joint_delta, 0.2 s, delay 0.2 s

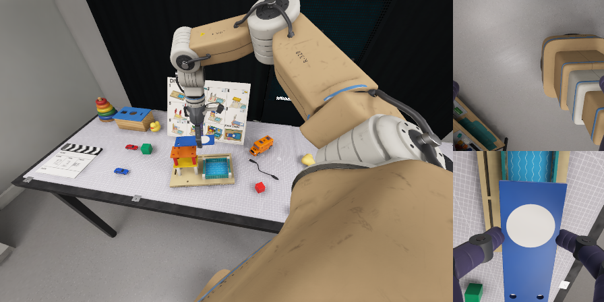R joints 115 36 -128 79 -70 23 -3, 458 -373 952, 0 0 -100, -68 73 0, 45, tips 0 -30 145, 0 32 146. L joints 146 31 -136 86 -84 45 -142, 405 356 1135, 0 0 -100, 0 -100 0, 126, tips 0 75 146, 0 -74 147. Torso joints 504. Base. Head -50 45. Camera 74 -63 1375, 45 -54 -71, -77 -64 0

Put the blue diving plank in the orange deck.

R468506509492540484492485t500530488i500455480 B500500500 E501500
